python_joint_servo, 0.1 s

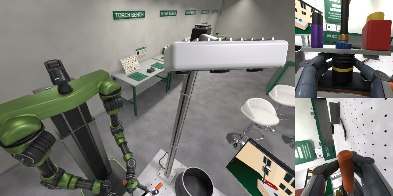R joints -34 -18 101 -121 -48 -63, 523 -111 869, 91 -13 -39, -38 5 -92, 0, tips 0 2 139, 12 2 143, -12 1 143. L joints -21 -18 105 94 -27 -5, 539 25 917, 99 -14 0, -14 -99 0, 39, tips 0 26 143, 12 -32 147, -12 -28 147. Torso joints 596. Base. Camera 692 -143 1866, -51 62 -59, 77 64 1
right.servo_j([-0.594, -0.320, 1.767, -2.113, -0.836, -1.102])
right.gripper.move(0.000)
right.move_thumb(0.000, 0.002, 0.139)
right.move_index(0.012, 0.002, 0.143)
right.move_middle(-0.012, 0.001, 0.143)
left.servo_j([-0.372, -0.307, 1.838, 1.644, -0.465, -0.087])
left.gripper.move(0.039)
left.move_thumb(0.000, 0.026, 0.143)
left.move_index(0.012, -0.032, 0.147)
left.move_middle(-0.012, -0.028, 0.147)
torso.move(0.596)
base.move(0.000, 0.000, 0.000)

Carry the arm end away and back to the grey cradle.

right.servo_j([-0.595, -0.316, 1.749, -2.124, -0.845, -1.086])
right.move_thumb(0.000, 0.019, 0.128)
right.move_index(0.012, -0.014, 0.135)
right.move_middle(-0.012, -0.015, 0.134)
left.servo_j([-0.371, -0.306, 1.831, 1.659, -0.467, -0.105])
left.gripper.move(0.024)
left.move_thumb(0.000, -0.004, 0.130)
left.move_index(0.012, -0.004, 0.139)
left.move_middle(-0.012, 0.000, 0.136)
torso.move(0.572)
